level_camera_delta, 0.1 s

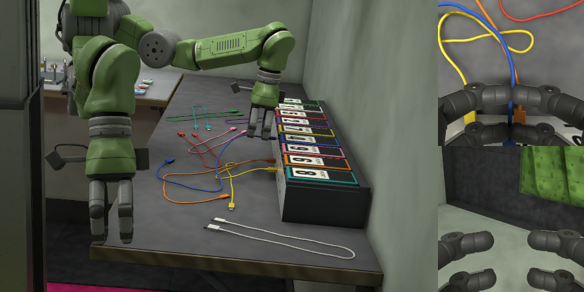R -116 393 715, 12 91 -39, -10 41 91, 26, tips 18 -21 130, 18 21 130, -18 21 130, -18 -21 131. L 133 435 1406, -9 100 -1, 5 2 100, 0, tips 18 6 131, 18 -6 131, -18 -8 130, -18 7 131. Base. Camera 523, 3 31 95, 100 -8 0

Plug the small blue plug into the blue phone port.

R500501500500500500499t500500500i500500500m500500500r500500500 L505500500500500500500t500481483i500530473m500529475r500470474 B500500500
